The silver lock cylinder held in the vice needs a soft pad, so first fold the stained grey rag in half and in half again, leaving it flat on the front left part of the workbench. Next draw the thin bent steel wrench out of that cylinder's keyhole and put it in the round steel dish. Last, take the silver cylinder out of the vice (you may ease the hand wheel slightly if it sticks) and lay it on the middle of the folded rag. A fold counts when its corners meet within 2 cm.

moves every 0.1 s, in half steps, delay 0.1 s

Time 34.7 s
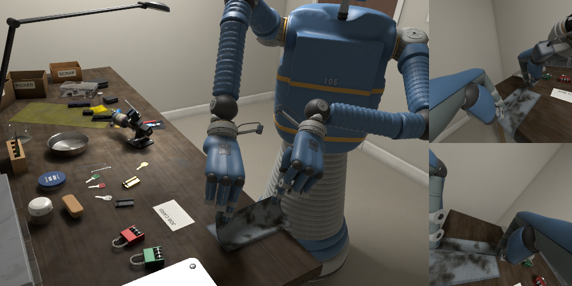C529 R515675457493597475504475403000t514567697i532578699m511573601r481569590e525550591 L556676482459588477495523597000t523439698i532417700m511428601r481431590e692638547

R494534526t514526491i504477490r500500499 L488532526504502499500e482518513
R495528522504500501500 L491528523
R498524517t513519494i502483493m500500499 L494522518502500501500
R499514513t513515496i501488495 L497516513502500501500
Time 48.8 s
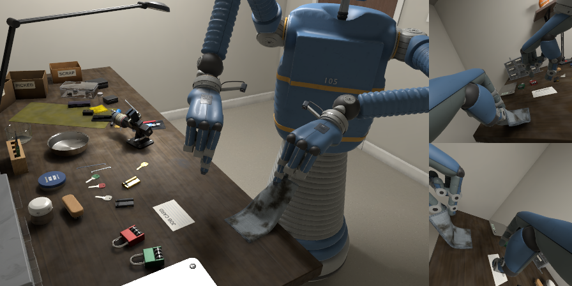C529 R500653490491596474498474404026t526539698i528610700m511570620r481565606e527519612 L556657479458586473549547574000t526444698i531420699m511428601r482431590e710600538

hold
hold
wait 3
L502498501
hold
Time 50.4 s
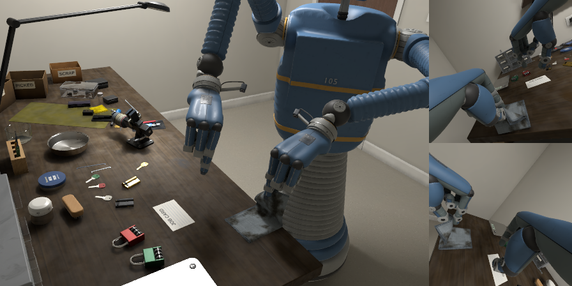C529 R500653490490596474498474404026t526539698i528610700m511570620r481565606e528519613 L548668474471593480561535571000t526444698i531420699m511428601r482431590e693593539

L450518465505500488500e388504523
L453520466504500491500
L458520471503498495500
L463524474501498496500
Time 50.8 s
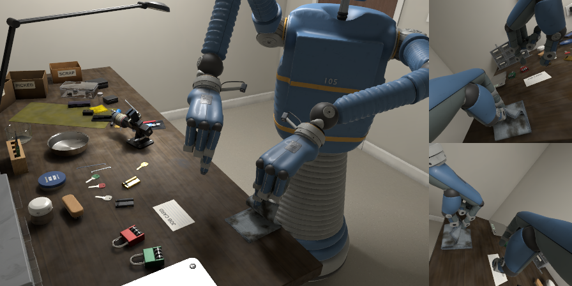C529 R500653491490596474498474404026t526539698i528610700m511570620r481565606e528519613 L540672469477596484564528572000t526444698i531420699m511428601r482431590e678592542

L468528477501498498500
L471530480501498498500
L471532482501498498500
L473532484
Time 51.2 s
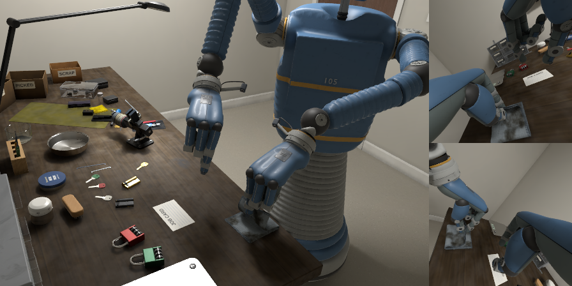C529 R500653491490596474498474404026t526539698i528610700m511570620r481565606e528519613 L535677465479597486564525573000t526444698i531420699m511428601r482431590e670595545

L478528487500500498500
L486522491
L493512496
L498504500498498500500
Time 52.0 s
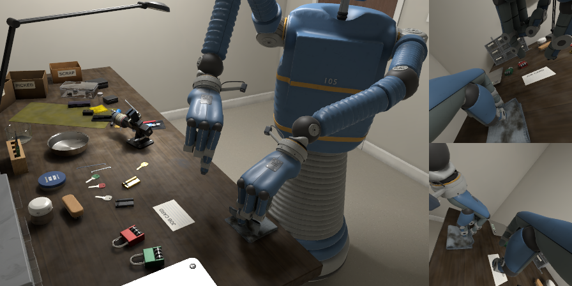C529 R500653491490596474498474404026t526539698i528610700m511570620r481565606e528519613 L531682462481597486564523573000t526444698i531420699m511428601r482431590e660602549

hold
hold
hold
R494490516504502501500t500507500i500494500 L506494507497500503500t503469489i505528488m500500501r500500501
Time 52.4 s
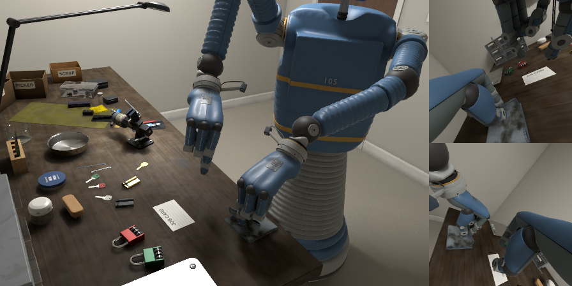C529 R500654491490596474498474404026t526539698i528610700m511570620r481565606e528519613 L531682462480597486564523573000t526444698i531420699m511428601r482431590e660602549

R482484529509504504500t500511500i501489500 L506494507495500505500t502486494i502507496m500501507r500502506
R466476547516506506500t500511500i501489500 L506492507493500506500t500508499i497481502m500499511r500501510
R459470559518508508500t500502499i500497499 L505492505494500508500t500517500i496473501m500501514r500503513
R451468568523508509500t501512497i502489497m500500496r500500497 L505492505494500508500t500521501i496471500m500501512r500503510
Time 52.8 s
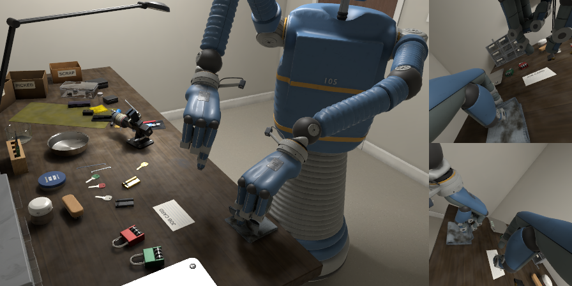C529 R495651496487597480496480402009t527550698i529600699m511570619r481565606e526516617 L531682462478596483563527573007t527450697i529404701m511429612r482433601e662601548

R447468570523510511500t500502500i500498500m500501500r500499500 L503494503496500507500t500512501i498484499m500502507r500502506
R447468570525510510500t500500501i500501501r500500501 L503496503496500507500t500503500i499495499m500500503
R447468570525510510500t499498501i499502501r500500501 L500496502496500507500
R449468570525510510500t501512497i502488497m500500497r500501497 L500494500494500510500
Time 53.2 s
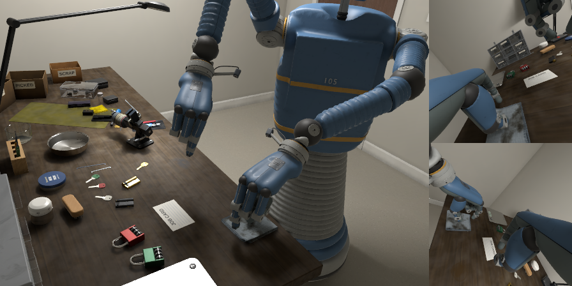C529 R487647506482598492492490401006t527552697i529598699m511570619r481565606e521513624 L530681462475595481562531572026t527461698i528389700m511430620r482435607e664601547

R445468571525508510500t500502500i500499500m500499500r501500500 L498492500494500510500
R446470573525508510500t501509498i501493498m500499497r500500497 L495492497494500510500
R446470573525508510500t499493502i499507502m500500502r500499502 L493490496494500508500
R446474573525510510500r500500502 L490488494494500508500
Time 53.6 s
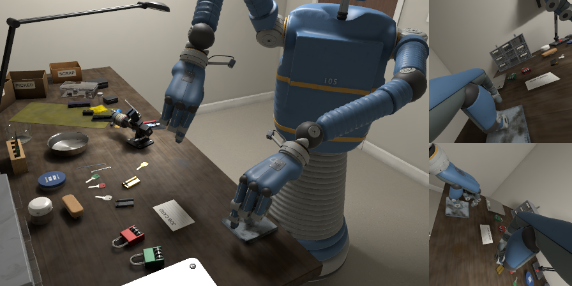C529 R477643519476597507487504401000t527560696i530591698m511570617r482565604e514511635 L528680460470593478560537571025t527461698i528389700m511430620r482435607e665603547

R446476573523510511500e475510514 L490484494494500508500
R444478573523510511500e480512509 L492476494494500508500
R444480573523510511500e481512505 L492466494494500508500
R442482574523510511500 L502434500
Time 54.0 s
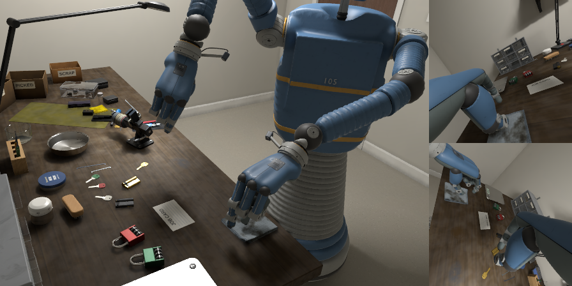C529 R467640531472594519481514403005t526553698i529597700m511570619r482565607e513509639 L526678458466591475559541569025t527461698i528389700m511430620r482435607e664604547

R442484574525510510500 L515404504497500505500
R442488574525510510500 L547392507e552442475
R442490574523508511500 L576400508498500500500e581440470
R444492573523508511500 L606426505497502497500e603452467
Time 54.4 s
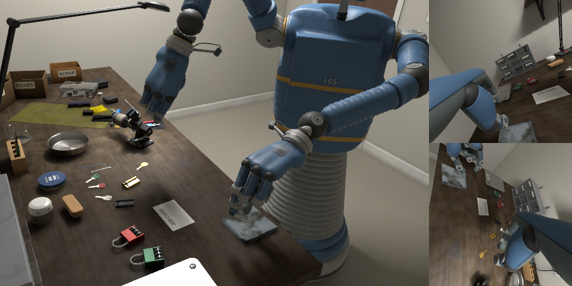C529 R458638543469589532475525406005t526553698i529597700m511570619r482565607e512509641 L530663458465589472558544569025t527461698i527389700m511430620r482435607e673596544

R442494574523508511500 L624446501e612458469
R440496576523510511500 L633460498499504494500e615464474
R440500576521510511500 L639470495e615464480
R440504576521508511500 L639472497501502494500e614468487
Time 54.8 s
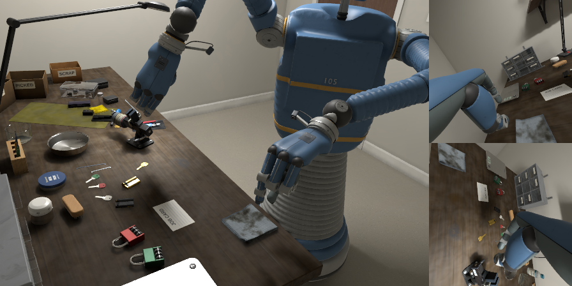C529 R448638555466583544470535411005t526553698i529597700m511570619r482565607e512509641 L548655457465589470559546567025t527461698i527389700m511430620r482435607e693590539

R440504576521508509500 L639472497501502494500
R440502576521508509500 L639472497501502494500
R440502576521508509500 L639472495501502494500e604462504
R438504577521508511500 L639474495501502494500e603458510
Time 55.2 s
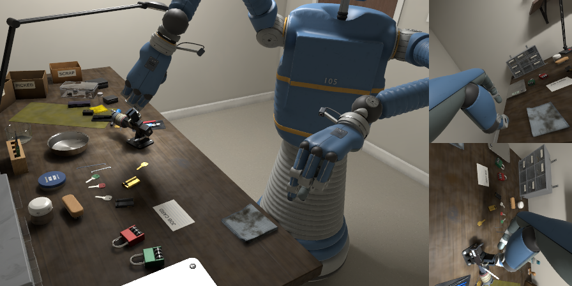C529 R438638567465577554464542417005t526553698i529597700m511570619r482565607e511510641 L569650455467589468560546566025t527461698i527389700m511430620r482435607e713585538

R442504574521508511500 L637474496501502494500e598462513
R448504566519506510500 L618476496501502494500e582464515
R461500551514506507500 L596482497
R475498533 L560488502501502496500
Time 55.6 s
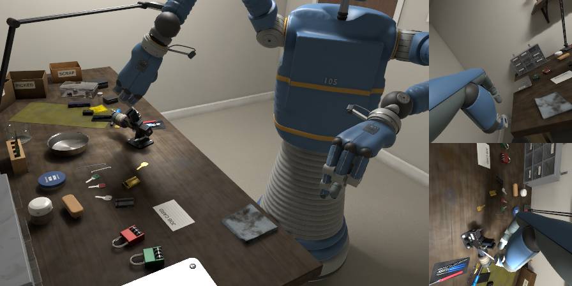C529 R429639578464569563459549423005t526553698i529597700m511570619r482565607e510512639 L588646454468589467561546565025t527461698i527389700m511430620r482435607e730581540

R488498517505502503500 L533496502
hold
hold
hold
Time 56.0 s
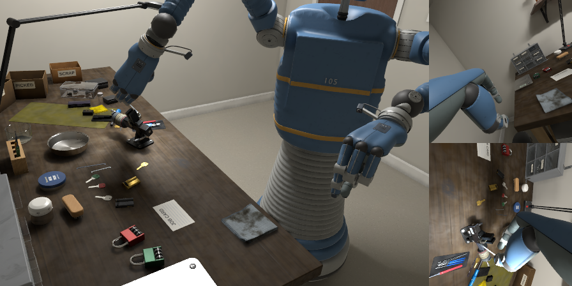C529 R427639580464567565458550424005t526553698i529597700m511570619r482565607e509512638 L591646454469589468562545565025t527461698i527389700m511430620r482435607e733579541

hold
hold
hold
L503500503
hold
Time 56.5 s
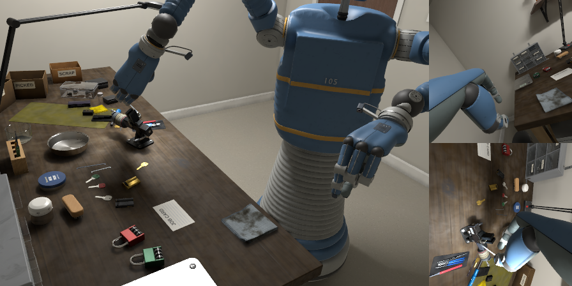C529 R428639580464567565458550424005t526553698i529597700m511570619r482565607e510512638 L592646454469590468562544565025t527461698i527389700m511430620r482435607e733579541

L503500505
hold
hold
hold
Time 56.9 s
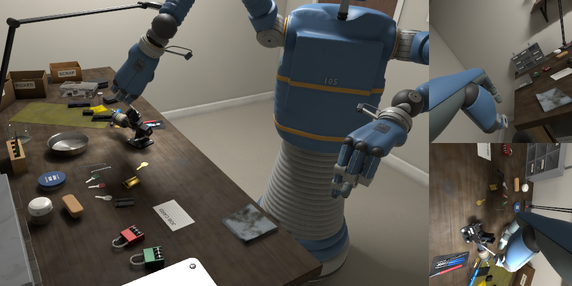C529 R428639580464567565458550425005t526553698i529597700m511570619r482565607e510512638 L592646454469590468562544565025t527461698i527389700m511430620r482435607e733579541

R500504508
R493514514499498502500
R487526524
R482532529e481522488
R485532530e479522489
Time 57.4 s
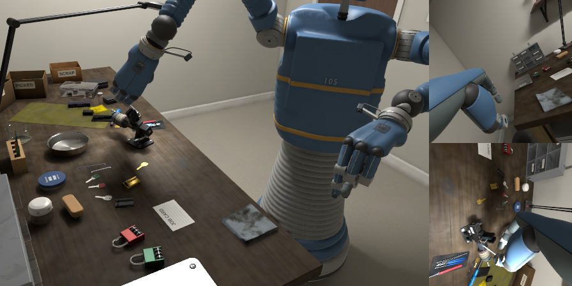C529 R426642582463567564458549424005t526553698i529597700m511570619r482565607e509513638 L592646454469590468562544565025t527461698i527389700m511430620r482435607e733579541

R488528528e481522488
R491520523e485518487
R494512516e487516489
Re489516488
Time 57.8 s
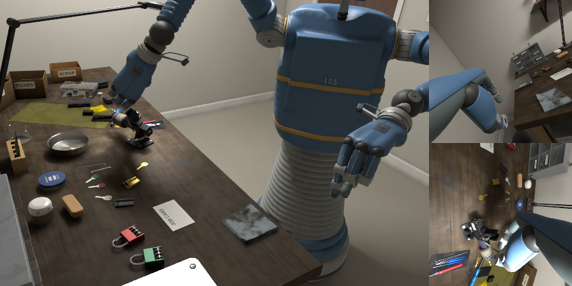C529 R424647585463567564458549424005t526553698i529597700m511570619r482565607e508514638 L592646455469590468562544565025t527461698i527389700m511430620r482435607e733579541

hold
hold
hold
hold
hold
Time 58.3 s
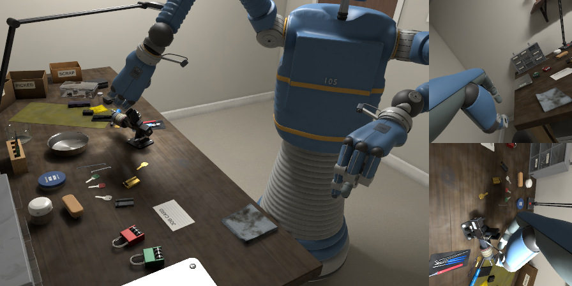C529 R423648586463567564458549424005t526553698i529597700m511570619r482565607e507514638 L592646454469590468562544565025t527461698i527389700m511430620r482435607e733579541

Rt500504500i500498500
Rt500505500i500497500
Rt500505500i500497500
Rt500504500i500497500
Rt500504500i500497500
Rt500504500i500496500
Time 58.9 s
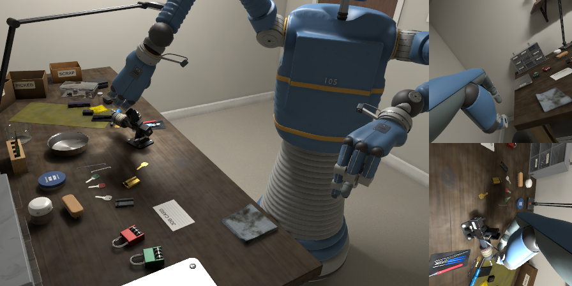C529 R423648586463567564458549424000t527559698i529593700m511570619r482565607e507514638 L592646454469590468562544565025t527461698i527389700m511430620r482435607e733579541

Rt500504500
Rt500504500i501496500
Rt500504500i501496500
Rt500501499i500499499
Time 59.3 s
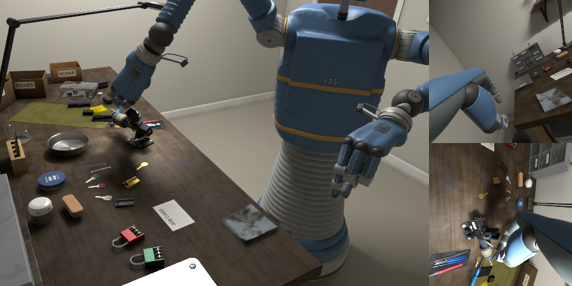C529 R423648586463567564458549424000t527563698i530590700m511570619r482565607e507514638 L592646454469590468562544565025t527461698i527389700m511430620r482435607e733579541

Rt500502499i500498499m500500496r500500496
Rt500504499i500496499m500499495r500500495
Rm500499495r500500495
Rt500503499m500500495r500501496
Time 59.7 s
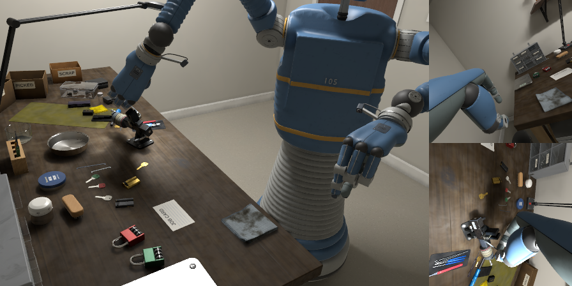C529 R423648586463567564458549424000t527563698i530589700m511570615r482565602e507514638 L592646454469590468562544565025t527461698i527389700m511430620r482435607e733579541

Rr500501497
Rm500501497r500501497
hold
hold
R504494501
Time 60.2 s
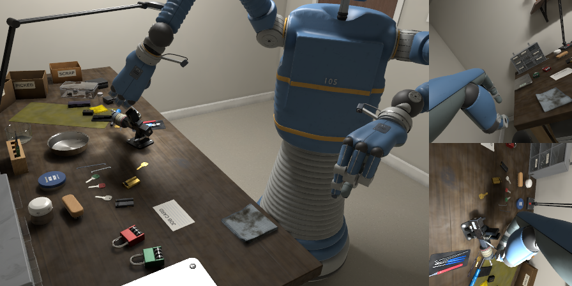C529 R423648586463567564458549424000t527563698i530589700m511571610r482566598e507514638 L592646454469590468562544565025t527461698i527389700m511430620r482435607e733579541

hold
hold
R505492503
R505494505
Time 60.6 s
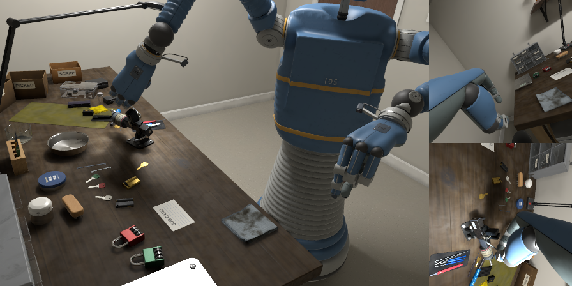C529 R423647586463567564458549424000t527563698i530589700m511571610r482566598e507514638 L592646454469590468562544565025t527461698i527389700m511430620r482435607e733579541

R506494507
R506494507
R508492506
hold
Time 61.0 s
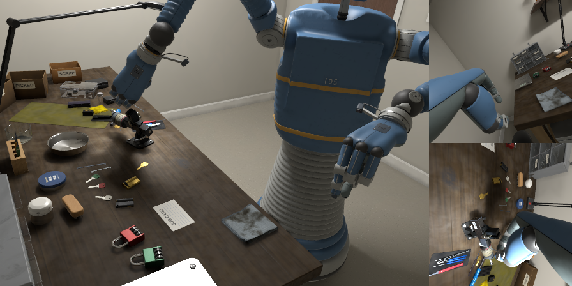C529 R424647587463567564458549424000t527564698i530588700m511571610r482566598e508513638 L592646454469590468562544565025t527461698i527389700m511430620r482435607e733579541

R506492507
R506492507
R506492509
R508492508
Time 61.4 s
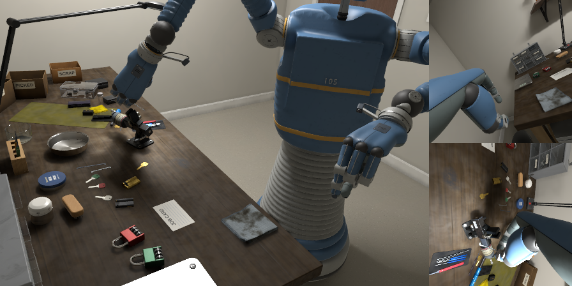C529 R424647587463567564458549424000t527564698i530588700m511571610r482566598e508513639 L592646454469590468562544565025t527461698i527389700m511430620r482435607e733579541

R509492510
R508492508
R508492508
hold
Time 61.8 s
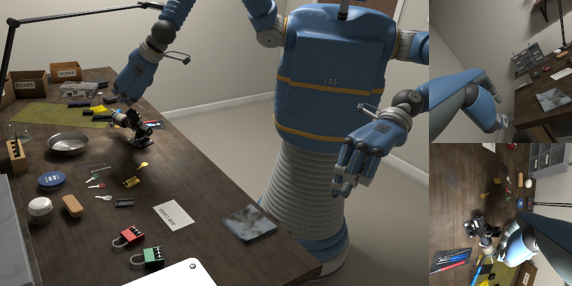C529 R425646588463567564458549424000t527564698i530588700m511571610r482566598e509512640 L592646454469590468562544565025t527461698i527389700m511430620r482435607e733579541

hold
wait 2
R506482507
R504468509499502502500
R478458501494508508500e501502494
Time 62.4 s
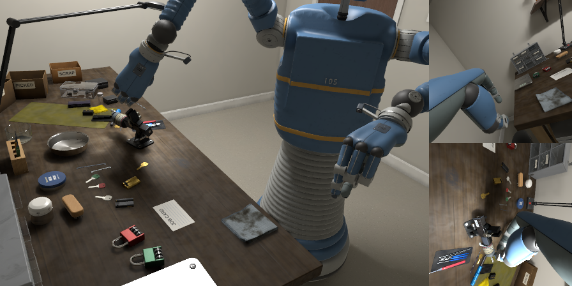C529 R426645589463567564458549424000t527564698i530588700m511571610r482566598e510511641 L592646454470590468562544565025t527461698i527389700m511430620r482435607e733579541

R446458488489514515500e498514474
R413470472485520522500e489536447
R392484461483524525500
R381498453482526527500
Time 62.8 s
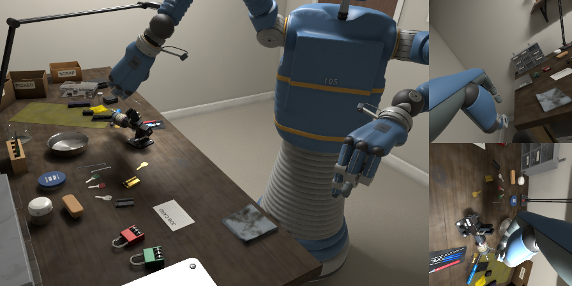C529 R417640587463568563449542425000t527564698i530588700m511571610r482566598e510512637 L592646455469590468562544565025t527461698i527389700m511430620r482435607e733579541

R379508451480526528500 L502498501
R381520451480524529500
R385530452480522529500
R390542453480520529500e476612401
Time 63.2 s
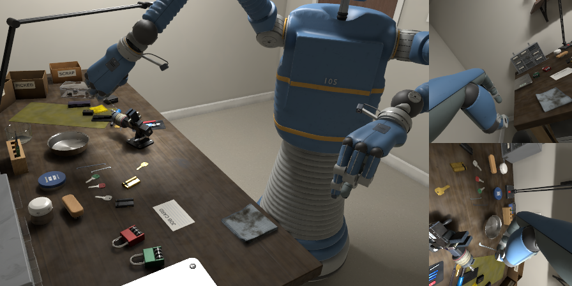C529 R398642579464569562433528431000t527564698i530588700m511571610r482566598e507524624 L592646454470590468562544565025t527461698i527389700m511430620r482435607e733579541

R392554452480518528500
R394560454480518528500
R396562455482516527500
R412554462485514524500
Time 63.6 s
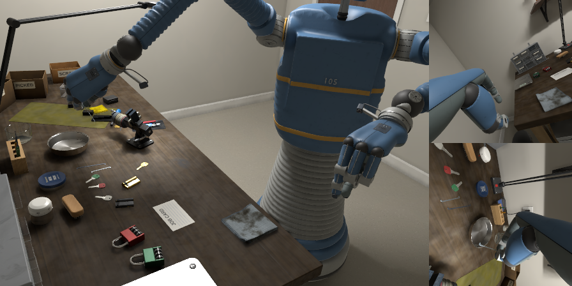C529 R381650571463570561423513438000t527564698i530588700m511571610r482566598e501541613 L592646454470590468562545565025t527461698i527389700m511430620r482435607e733579541

R431544469486510520500
R458526481491506514500
hold
L503496503
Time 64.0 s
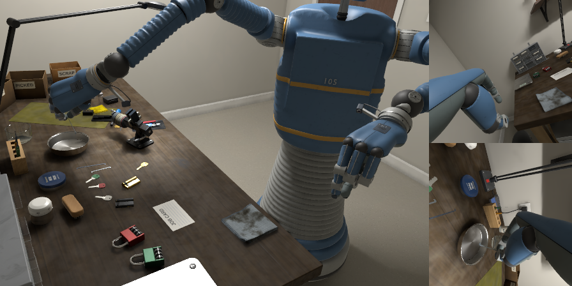C529 R371657567462571559418503443000t527564698i530588700m511571610r482566598e499552608 L592646454470590468562544565025t527461698i527389700m511430620r482435607e733579541

R502496501
R503498503
R503500503499498502500
hold
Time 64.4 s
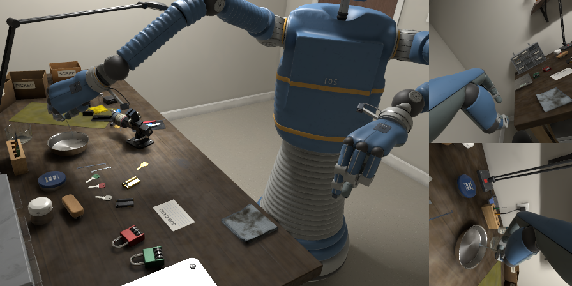C529 R370658566460570559418501443000t527564698i530588700m511571610r482566598e499554607 L592646454469590468562544565025t527461698i527389700m511430620r482435607e733579541

hold
hold
R502508501
R502526501
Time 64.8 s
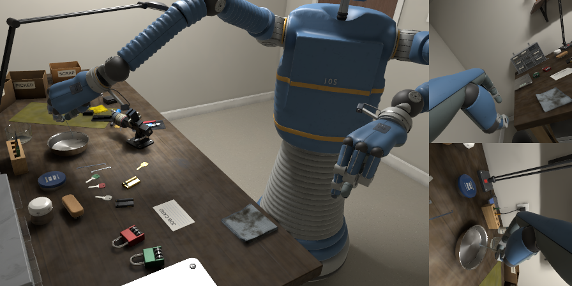C529 R370658566459570558418500442000t527564698i530588700m511571610r482566598e500554606 L592646454470590468562544565025t527461698i527389700m511430620r482435607e733579541

R502548501
R503564503
R505572503500498500500e484570483
R505574503
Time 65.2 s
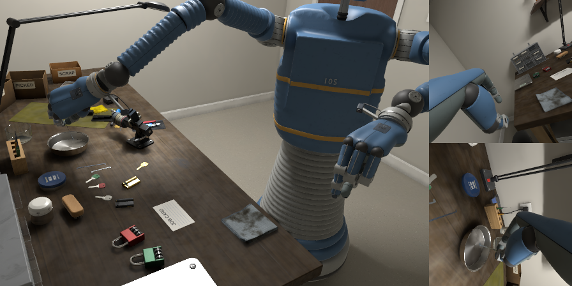C529 R369664566459570558418500443000t527564698i530588700m511571610r482566598e499558605 L592646454469590468562544565025t527461698i527389700m511430620r482435607e733579541

R501564506
R498552511
R497540513
R496532515
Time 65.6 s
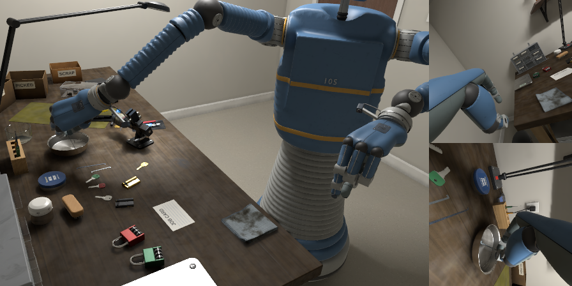C529 R369676567459570558418500442000t527564698i530588700m511571610r482566598e498566602 L592646454470590468562544565025t527461698i527389700m511430620r482435607e733579541

R497524515
R499516513
R500508508
hold
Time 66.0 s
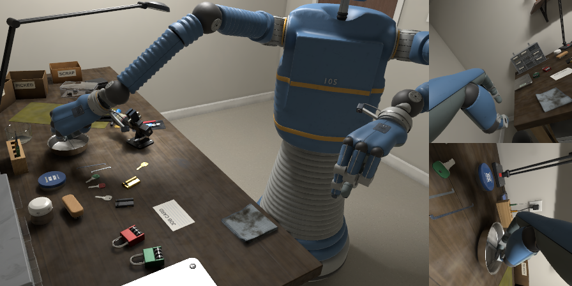C529 R368681568459570558418500442000t527564698i530588700m511571610r482566598e497569602 L592646454469590468562544565025t527461698i527389700m511430620r482435607e733579541

hold
hold
hold
Rt501501500i500499500
R505496503t501500500i500499500
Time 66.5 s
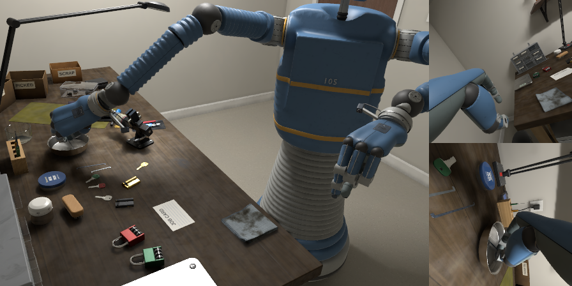C529 R368681569459571558419500442000t527564698i530588700m511571610r482566598e497569602 L592646454469590468562544565025t527461698i527389700m511430620r482435607e733579541

Rt500498500i500501500
Rt500497500i500503500
Rt500496500i500505500
Rt500492500i499508500m500500502r500499502
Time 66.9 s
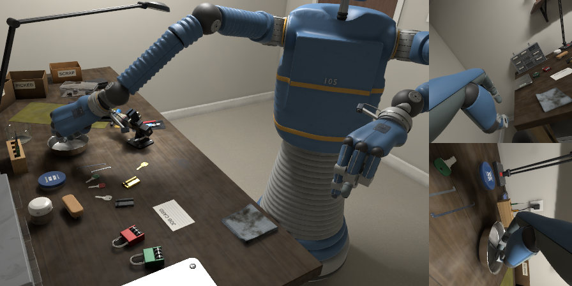C529 R368681569459571558419500442000t527561698i530591700m511571610r482566598e497569602 L592646454469590468562544565025t527461698i527389700m511430620r482435607e733579541

Rt500488500i499510500m500500503r500499505
Ri499508500m500500503r500499507
Ri499505500m500500504
Rr500500503
